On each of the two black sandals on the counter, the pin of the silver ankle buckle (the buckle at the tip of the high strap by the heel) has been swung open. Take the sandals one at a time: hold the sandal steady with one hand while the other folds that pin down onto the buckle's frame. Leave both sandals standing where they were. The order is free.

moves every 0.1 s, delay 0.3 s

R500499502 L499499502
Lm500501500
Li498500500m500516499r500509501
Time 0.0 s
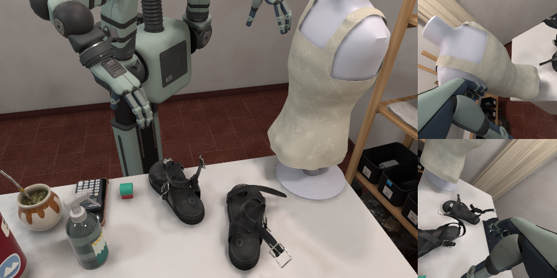C538 R458600393499600500584501445081t513490603i518589604m503590605r489590602e445550466 L537579463500600501416499555081t513510603i518411604m503411605r489410602e493554537

L500500502i496500500m500537488r500536496
Li496500500m501548468r502554473
R499499502 Li497500500m502537463r502546457
Lm502517472r502523461
hold
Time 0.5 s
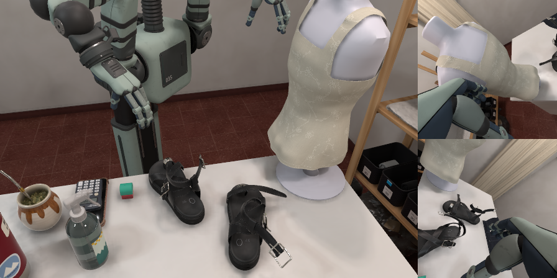C538 R458600393499600500584501445081t513490603i518589604m503590605r489590602e446550466 L536579463500600501416499555069t513510603i514411604m504446594r489444598e493554537

Lm500502494
Lm500500496r500500496
Rm500499500 Lr500499496
Ri498500500m500484499r500491501
Ri496500500m500463488r500464495 Lm500500499
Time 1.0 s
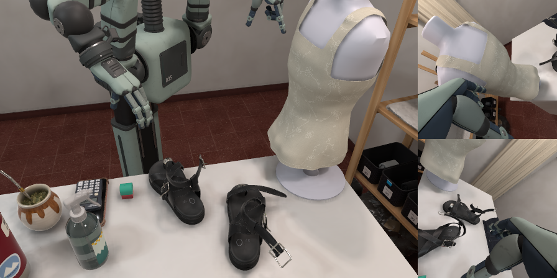C538 R458600393499600500584501445081t513490603i518589604m503590605r489590602e445550466 L536579463500600501416499555060t513511603i513411604m505464564r491467558e493554537

Ri496500500m501452468r502446473
Ri497500500m502463463r502455456
Rm502483472r502478459
Rr501496477
Rm500498494
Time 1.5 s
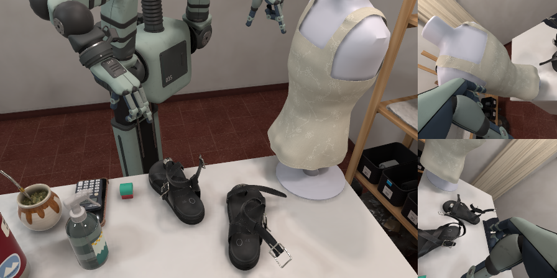C538 R458600393499600500584501445063t513490603i514589604m504541579r491537579e445550466 L536579463500600501416499555061t513511603i513411604m505463562r491466555e493554537

Rm500499496r500500497
R499502503500499499500t500503501i500497501 L496502501499501501500
R499507505500498498500t500507501i500493501e497499500 L490507500497504503500
R498513509500495496500t500510501i500490501e492498502 L482515494495507505500
R497519513500493495500t500511500i500490500e491498500 L476521485493510508500
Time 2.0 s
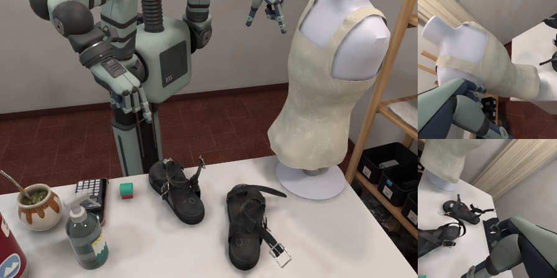C538 R458600393500600500584501446060t513490603i513588604m505536563r492533556e445550466 L536580463499600500416499555061t513511603i513411604m505463562r491466555e494553538

R496524515500492494500t500511500i500490500e491499496 L474524477492512509500
R496526514500491493500t500511500i500490500e486498495 L476525472491513510500
R496527514501491493500t500511500i500489500e483498493 L478525468491513510500
R496526515501491493500t500512500i500489500 L480524467491513510500
R496525516501491493500t500504500i500496500m500500499 L481524467491513510500
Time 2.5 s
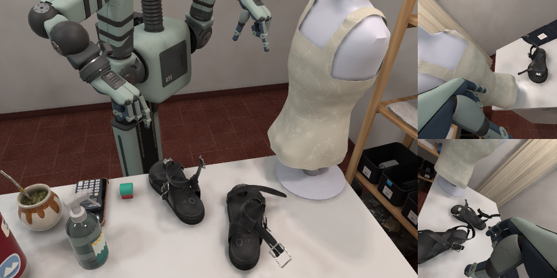C538 R456611399509600501590492457036t513505604i513573605m505536563r491533555e440549465 L524591453485598490428496570061t513511603i513411604m505463562r491466555e507554543

R496525516500491493500t501513498i501487498m500500498r500501498 L482524466491513511500
R496525515500491493500t500498500i500499500m500501500r500501500 L483524466491513510500
R496526515501491493500t499500500i499499500r500500501 L484525465491514510500
R496526514501491494500t500503500i500498500m500500501r500500501 L484525465491513510500
R496526514500491494500t499501500i499501500 L483526466491513510500
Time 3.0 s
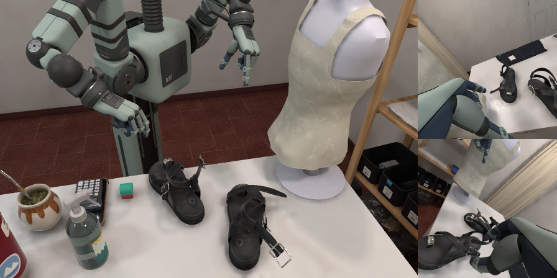C538 R455625406522597505594480472015t513519604i514558604m505536562r491534554e433550458 L513604434464591482448496585061t513511603i513411604m505463562r491466555e521564535

R496526514500491494500t500501500 L484526467491513510500
R496527515501491493500 L484528468491513510500
R497525514501491494500 L484529472491512509500
R498522511501492495500 L485527478492511508500
R499517509500494496500e486512483 L489521486494508506500
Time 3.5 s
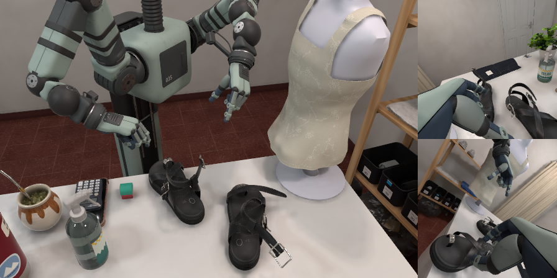C538 R454639413532594510594469487018t513518604i513561605m505536563r491534555e425555445 L504618415443580480470502595061t513511603i513411604m505463562r491466555e528581521

R499511506500496497500e485509490 L493515493496505504500
R499505504e490505495 L495507499497503502500
L498502502
R500499502500500500500
hold
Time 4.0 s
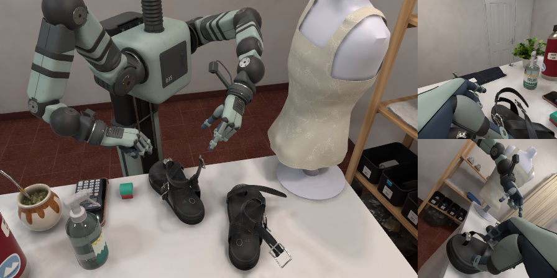C538 R454648416538592514593463496018t513518604i513561605m505536563r491534555e418560438 L498628408433572482482509598061t513511603i513411604m505463562r491466555e529594513

hold
hold
L499499502
R499499503 L499498503
L499498504
hold
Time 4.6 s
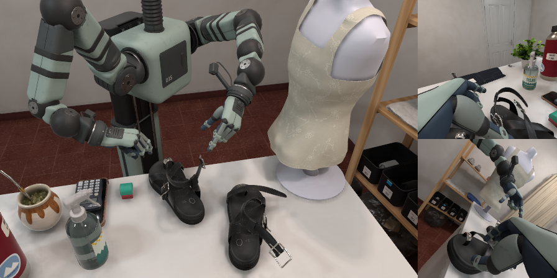C538 R454648416538591514593462496018t513518604i513561605m505536563r491534555e418560438 L498628408433572481482509598061t513511603i513411604m505463562r491466555e529594513

hold
hold
R500506503 L499502502
R501515504 L499504502
R502524504 L499508501
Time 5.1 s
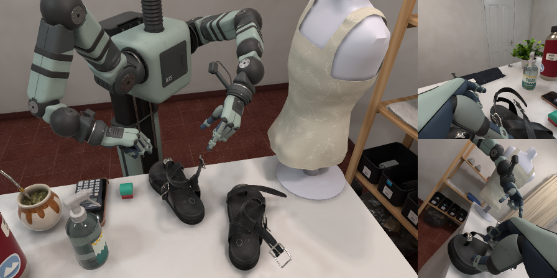C538 R454648417538592514593463496018t513518604i513561605m505536563r491534555e418560438 L498628408433572481482509598061t513511603i513411604m505463562r491466555e530594514

R503528503 L498510501
R503524503 L497512500
R502515503 L498511500
R501509503 L498511501
R501506503t500501500 L498511502
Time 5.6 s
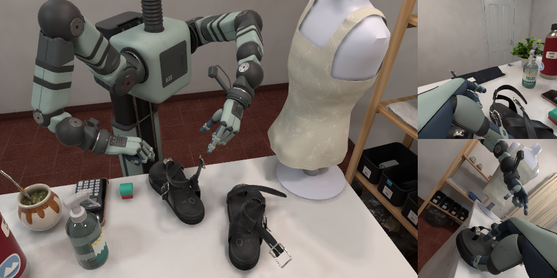C538 R455658418538591515593462496018t513518604i513561605m505536563r491534555e417567429 L497631408433572481483509598061t513511603i513411604m505463562r491466555e530596513

R501503502t500500501 L497510501
R502500501t500505500i500496500m500500499r500500499 L497509500
R502498501t500501500i500500501r500499500 L498506500
R502498502t500504500i500497501 L499504501
R502498502t500505500i500496500r500500501 L499501502
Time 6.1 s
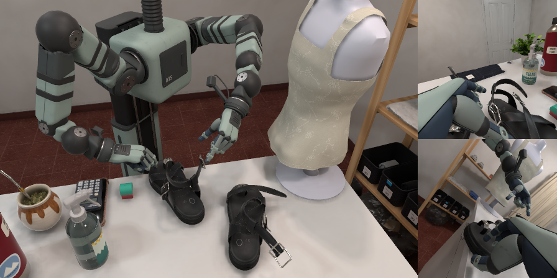C538 R456662418538591514593462496018t513518605i513561605m505536563r491534555e417569427 L496638407433572481483509598061t513511603i513411604m505463562r491466555e530599512

Ri500493500m500500501
Rt500505500i500493500
R500499501t500504500i501494500
Rt500504499i501495499m500500499r500500499
Rt500501500i500498500m500501500r501500500
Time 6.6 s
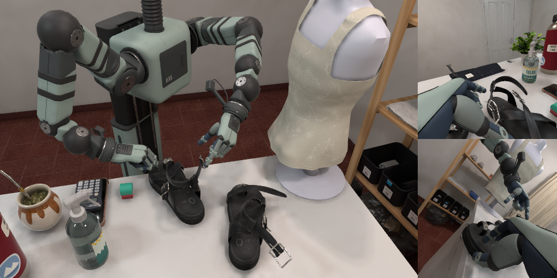C538 R457662418538591514593462496009t513524605i513556606m505536562r491534556e418568427 L496639407433572481482509598061t513511603i513411604m505463562r491466555e530600512

Rt500501500r501500500
Rr500500501
hold
R500500502r499500500
R500501502m500499500
R500501502
R500501501
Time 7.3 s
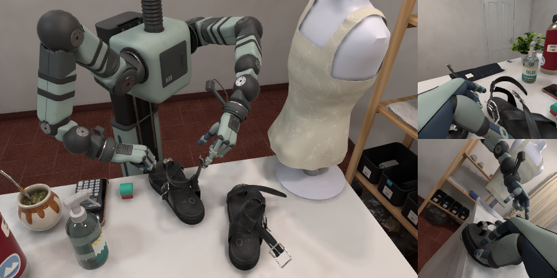C538 R457662418538591514593462496003t513528605i513551606m505537563r492534556e418568427 L496639407433572481483509598061t513511603i513411604m505463562r491466555e530600512

R500499501i500500499
hold
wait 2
R499499502
hold
R500499502t500504500i500498501
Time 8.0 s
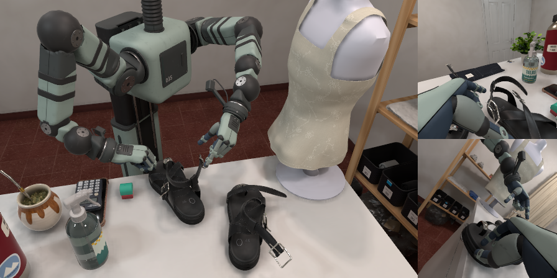C538 R457662418538591514593462496003t513528605i513551605m505536563r491534556e418569427 L496639407433572481482509598061t513511603i513411604m505463562r491466555e530600512

R501500502i500497501
R502500501i501496500
Rt500504498i501496498m500500499
Rt500508497i501494497m500500498r500500497
Rm500500497
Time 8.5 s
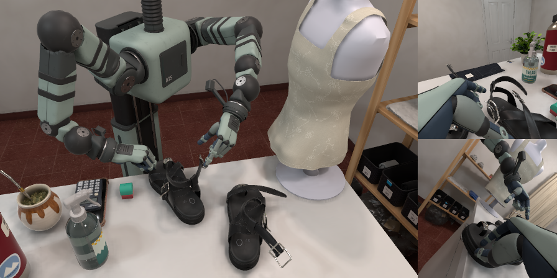C538 R457662418538591514592462496000t513530605i513549606m505536563r491534556e418569427 L496639407433572481483509598061t513511603i513411604m505463562r491466555e530600512

Rt500509498i500494499
Ri501495499m500500497r500500498
Rm500500497r500500498
Rr500500498 L499502503
Rm500500497r500500498 L498505505
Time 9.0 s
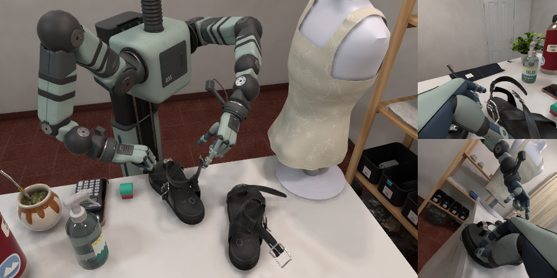C538 R457662418538591514592462496000t513530605i514547605m506536559r491534553e418569427 L496639407433572481483509598061t513511603i513411604m505463562r491466555e530600512

L498507506
L499505507
Rm500501499r500501499 L500502508
L501500508
L502500507
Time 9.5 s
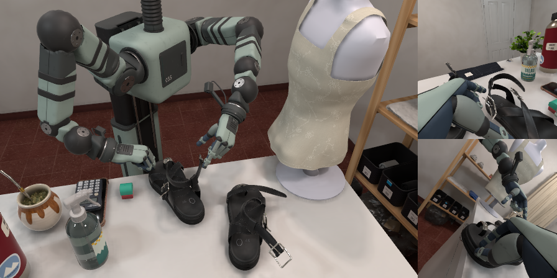C538 R457662418538591514592462496000t513530605i514546605m506536556r491534550e418569427 L495642409433572481483509598061t513511603i513411604m505463562r491466555e532600513

L504500507
L505500507
L504500508
L503500508
L501501510
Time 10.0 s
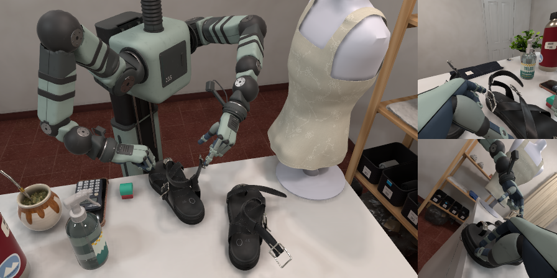C538 R457662418538591514593462496000t513530605i514546605m506537555r491535549e418569427 L497642412433572481483509598061t513511603i513411604m505463562r491466555e535600516

L500503511
L499503512
L498504511
L497503510
L496503509
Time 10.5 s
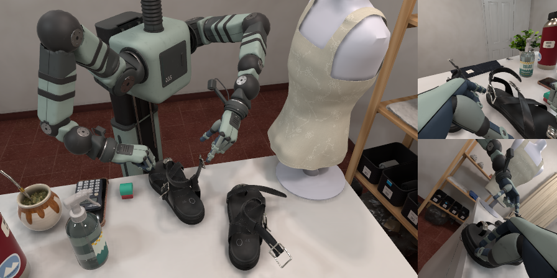C538 R457662418538591514593462496000t513530605i514546605m506537555r491535549e418569427 L497643417433572481483509598061t513511603i513411604m505463562r491466555e538599519

L497502508
L498502506
hold
L502498502
L506495501
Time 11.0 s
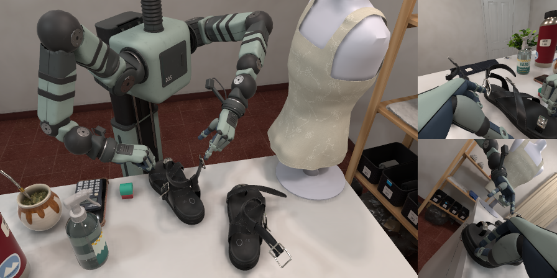C538 R457662418538591514593462496000t513530605i514546605m506537555r491535549e418569427 L496645420433572481482509598061t513511603i513411604m505463562r491466555e540599522

L509490502
L511486503
L511484503
L509485503
L505489502
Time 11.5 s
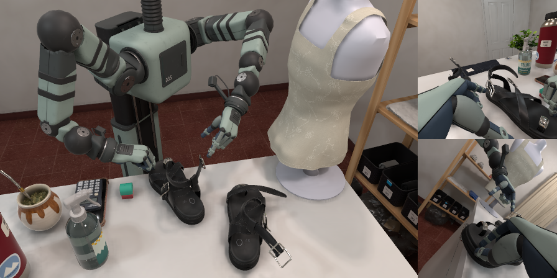C538 R457662418538591514593462496000t513531605i514546605m506537555r491535549e418569427 L499642421433572481483509598061t513511603i513411604m505463562r491466555e541597523

hold
hold
hold
hold
hold
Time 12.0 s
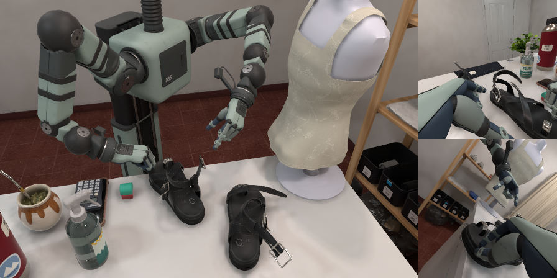C538 R457662418538591514593462496000t513531605i514546605m506537555r491535549e418569427 L501638421433572481483509598061t513511603i513411604m505463562r491466555e541595524

hold
hold
L500500501
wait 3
R499500502t500506498i500497499m500500501 L501498502
R498498501t500498499i500504500m500499503r500499502 L501496502
R497496501t500489500i499512501m500500504r500499505 L501493502
R496492501t500486500i499516501m500499506r500499506 L502491502t500498500i500501500
R498486504499501500500 L503493502499500498500t500495501i500505501
R502478505498503501500i499506500 L504496501498500495500t500492501i500508501
R509466499496505501500 L508499499498500491500t500490501i500510501
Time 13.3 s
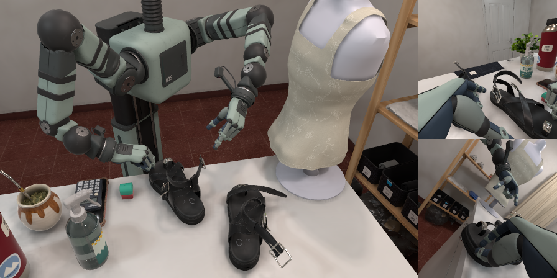C538 R457661418538591514593462496006t513526604i514553605m506537558r491534552e418567428 L502636421433572481483509598061t513511603i513411604m505463562r491466555e541594525

R517457491495507501500t499500500i500499500 L511501497497499489500t500489500i500510500
R522455483495508501500t500497500i500502500 L511502496496499488500t500489500i500510500
R524457477495508501500t500494500i500506500 L510505496496499487500t500489500i500511500
R525461472495508500500t500490500i500509500 L510505495496499487500t500489500i500511500
R527464469495509500500t500489500i500511500 L509506495496500487500t500488500i500511500
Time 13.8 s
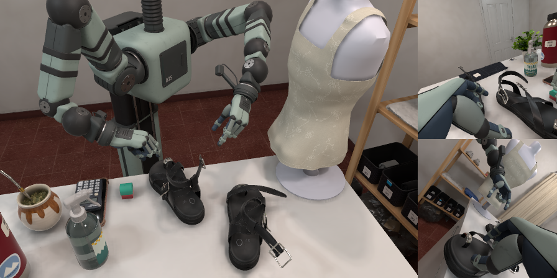C538 R461645415537593506593464490018t513518604i513561606m506536562r491534555e425555444 L507635419443579478484515597041t513498605i513424605m505463562r491466555e538590524

R528468467494509501500t500488500i500511500 L508506495496500487500t500497500i500504500
R530470466494508501500t500488500i500512500 L509506495496499486500t501489498i501512498m500500498r500500498
R531473465494508501500t500488500i500511499e525502501 L509507495496499487500t500502500i500501500m500501500r501500500
R531476463494509501500t500488499i500511498e534507497 L508507495497499487500t499499500i499502500m500500501r500500501e495502494
R532481461495509501500t500491499i500508498e534510492 L509507495497499487500t499499500i499500500m500500501r500500501e495502493
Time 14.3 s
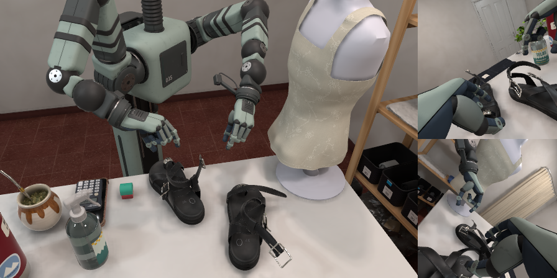C538 R475626398534594492591465480038t513504604i513575606m506536562r491534555e434551454 L512639416463589472488526596021t513484605i513438605m505463562r491466555e535588522

R534487461495508501500e528512489 L509507494496500487500t501486497i501512497m500500498r500500499
R534493460494508501500 L508507494496500487500t500498500i500500501m500499500r501500500
R533498460494509500500 L507506494496499487500t501494499i501505499m500500499r500500499
R533506460494509500500 L507506494496499487500t499506502i499493502m500500501r500500501
R533514462494508501500 L507506494496500487500
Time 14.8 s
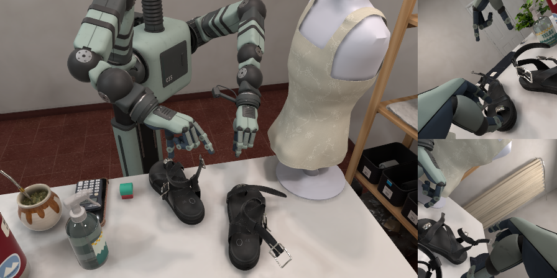C538 R492616376530593479588465469059t513490603i512588604m506536562r491534555e449556450 L518643412485593465494534594008t513476603i513447604m505464561r492466555e532588519

R529520467494508501500 L507506494497500488500i499495501m500500501
R523523473495507501500 L506505495497499490500t500502500
R515519483496505501500 L504503497497499493500
R507512491498503500500 L502501500498500496500
R502505498499502500500
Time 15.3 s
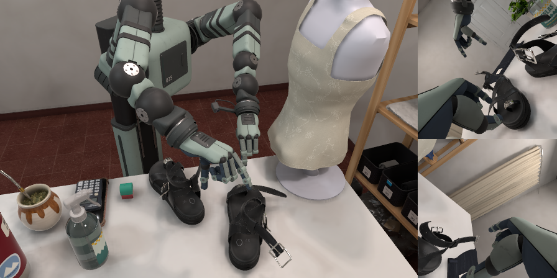C538 R509622356525591466584462460060t513490603i512588604m506536562r491534555e461566441 L523647407506591459502540591015t512480605i513441605m505463562r492466555e528588516

R499501501499501500500 L499499502500500499500
hold
hold
hold
hold
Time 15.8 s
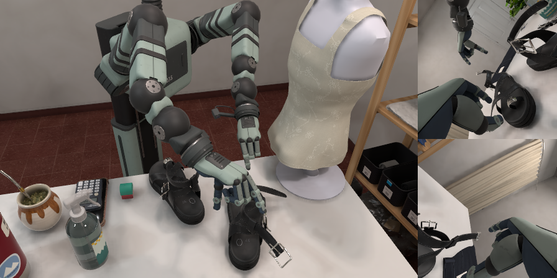C538 R512627351523590463582462458060t513490603i512588604m506536562r491534555e463569440 L524647406512590457504542590016t512481604i513441605m505463562r492466556e527588515

L500499502
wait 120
R500501501 L501504501
R501503501 L502510500
R501506500 L504519499500501500500
R501508499 L505525498
R501509499 L505525498500501500500
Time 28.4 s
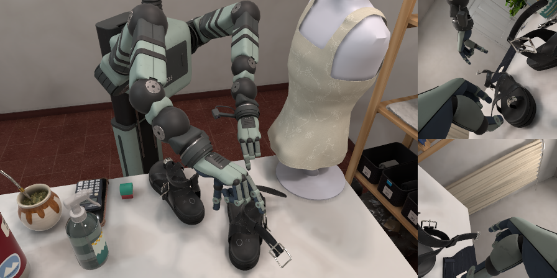C538 R512627351523590463582462458060t513490603i512588604m506536562r491534555e463569439 L524649406512590458504542591016t512481604i513441605m505463562r492466556e528590515

R501509500 L504521498
R501509500 L502515499
R501509500 L500510500499501500500
R501509500 L500507501
R501509500 L500506501t500498500i500502500
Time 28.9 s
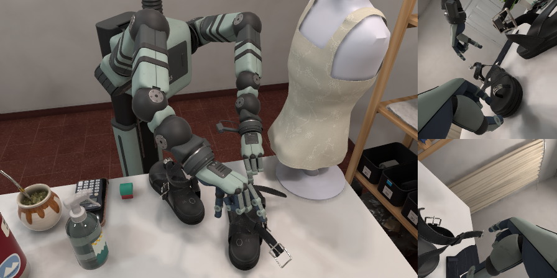C538 R513632350523590463582462458060t513490603i512588604m506536562r491534555e465572437 L527661404511590458505542591016t512481604i513441605m505463562r492466556e529598511

R501508499 L500503500t500497500i500503500
R500507499 L499501499t501493499i501507499m500500498r500500498
R500505500 L499500499t501492498i501509498m500500497
R500503500 L499500499i501507499r500500497
R500501501 Lt500495499i501507498m500500497
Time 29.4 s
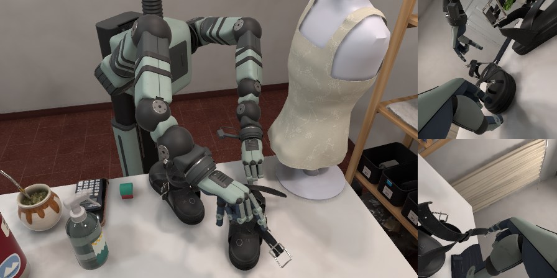C538 R514637349523590462582462458060t513490603i512588604m506536562r491534555e465574435 L527664404511589457506543590013t513479604i513442605m505463562r492466556e529600510

L499501501m500500497r500500498
L499501501t500497500i501506499r500500498
Lt500498500i501504499m500500497r500500498
Lr500500498
Lt500497500i500505499r500499498
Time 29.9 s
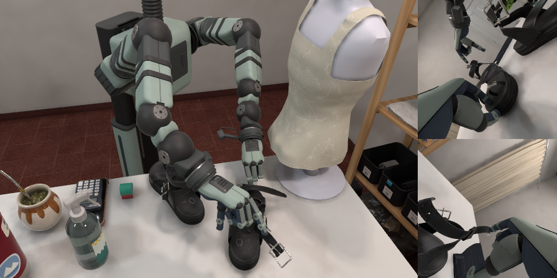C538 R514639349523590462582462458060t513490603i512588604m506536562r491534555e466575435 L527663402511589457506543590004t513472603i513447604m506463558r492466552e528600510

hold
hold
Lt501496499i501505499
Li501506499
hold
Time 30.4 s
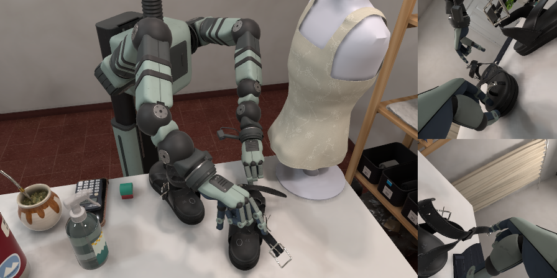C538 R514638349523590462582462458060t513490603i512588604m506536562r491534555e466575435 L527663402511589457506543590003t513472604i513448605m506463555r492465549e528600510

hold
hold
Lt501495499i501506498
hold
hold
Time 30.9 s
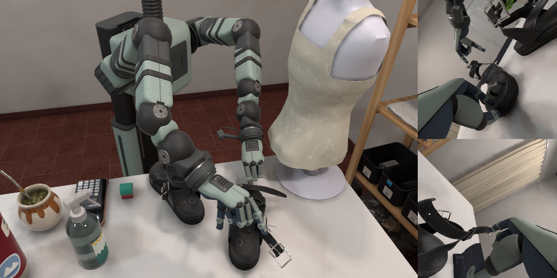C538 R514639349523590462582462458060t513490603i512588604m506536562r491534555e466575435 L527663402511589457506543590003t513471604i513448605m506463555r492465549e528600510

hold
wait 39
R501502498
R503505494
R503505493
R503502494
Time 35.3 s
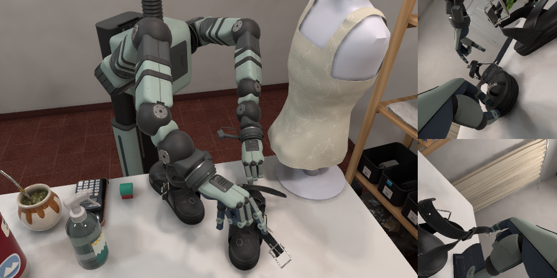C538 R514639348523590462582462458060t513490603i512588604m506536562r491534555e466575434 L527663402511589457506543590002t513471604i513449605m506463555r492465549e528600510

R502499496
R501497496
R500496496
R500496495
R500497495
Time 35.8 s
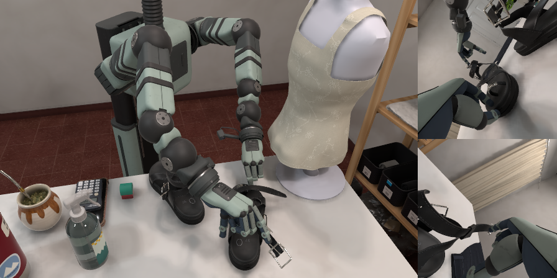C538 R515640344523590462582462458060t513490603i512588604m506536562r491534555e465578431 L527663402511589457506543590002t513471604i513449605m506463555r492465549e528600510

R500497494
R502498494
R504499493
R505500492
R505501492
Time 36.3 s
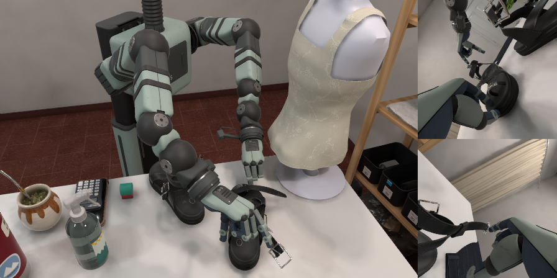C538 R515639341523590462582462458060t513490603i512588604m506536562r491534555e464580429 L527663402511589457506543590002t513471604i513449605m506463555r492465549e528600510

R506502493
R506502494
R505502496
R504501497
hold
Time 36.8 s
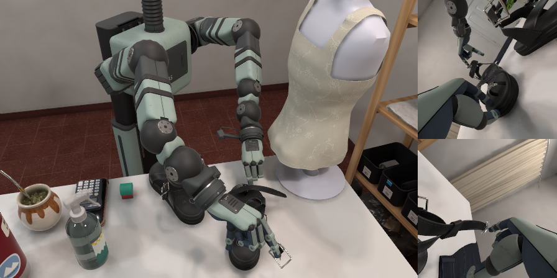C538 R518640336523590463582462458060t513490603i512588604m506536562r491534555e464585425 L527663402511589457506543590002t513471604i513449605m506463555r492465549e528600510

hold
R497495501
R495490501
R493484502
R493481504
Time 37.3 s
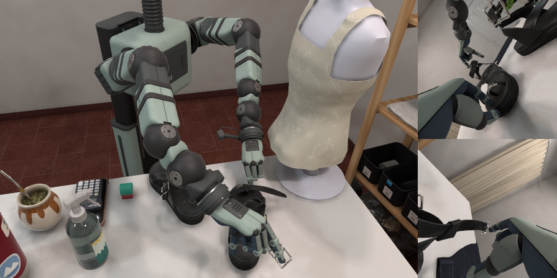C538 R519640335523590462582462458060t513490603i512588604m506536562r491534555e464587424 L527663402511589457506543590002t513471604i513449605m506463555r492465549e528600510

R494481504
R496485504
R498491503
hold
hold
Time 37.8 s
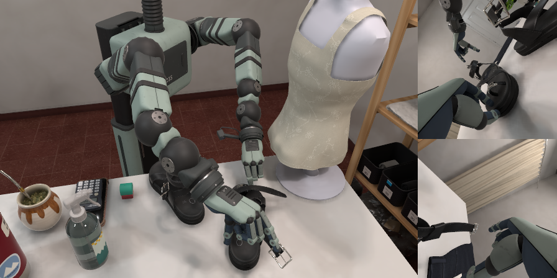C538 R516631336523590462582461458060t513490603i512588604m506536562r491534555e461582425 L527663402511589457506543590002t513471604i513449605m506463555r492465549e528600510

hold
hold
hold
hold
hold
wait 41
